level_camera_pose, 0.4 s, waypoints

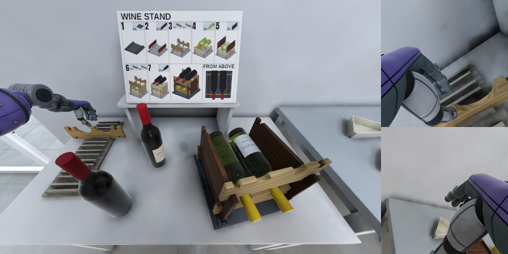R 441 116 215, 22 92 32, 52 -39 76, 96, tips 15 -12 123, 21 106 124, 4 106 125, -13 107 122. L -467 386 455, 0 100 1, 2 1 -100, 27, tips 15 -26 125, 21 -67 126, 4 -68 125, -13 -68 122. Base. Head 0 43. Camera 512, 0 68 73, 100 0 0
R610529304522592532552461576096t500500500i500500500m500500500r500500500 L383597364500600501502501400027t500500500i500500500m500500500r500500500 B500500500 E500500

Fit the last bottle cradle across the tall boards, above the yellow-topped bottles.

L383603364499600501501501400024t500497500i500502500m500501500r500501500
